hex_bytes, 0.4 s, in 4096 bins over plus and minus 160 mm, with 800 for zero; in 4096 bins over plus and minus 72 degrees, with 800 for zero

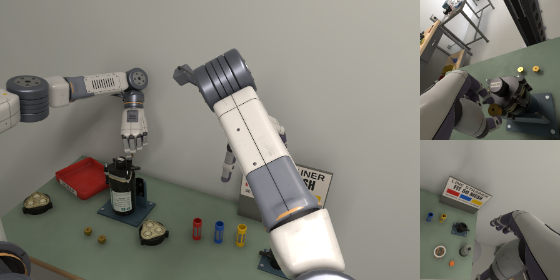R 92 402 592, 0 100 0, 67 0 74, 96, tips 15 -12 123, 21 106 124, 4 106 125, -13 107 122, -28 104 102. L -208 667 1004, 1 100 0, -12 1 99, 11, tips 15 -28 125, 16 -65 126, 6 -43 72, -10 -40 64, -21 -39 58. Camera 875, 3 52 86, 100 -6 0

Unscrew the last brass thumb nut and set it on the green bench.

7FF80180080080080000080080080080080080080080080080080080080080080080D7FD80C800800800FFF81270F7A282692C79D8018057D48008017D57FE8017DF
